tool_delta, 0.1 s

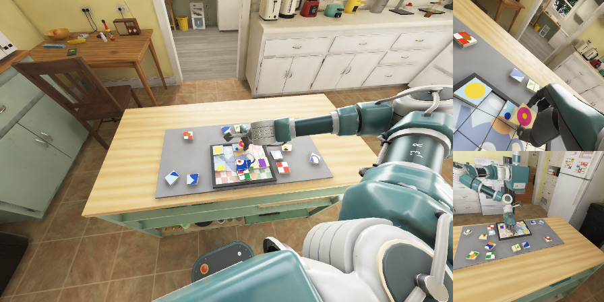R 76 521 419, -1 100 6, -15 -6 99, 25, tips 15 19 125, 15 74 125, 7 45 63, -10 42 56, -22 41 51. Base. Camera 577, 0 81 58, 100 0 0

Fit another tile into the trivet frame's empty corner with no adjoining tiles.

R451495503498500495485t500508499i501491499m500500500r500500500l501499501 B500500500
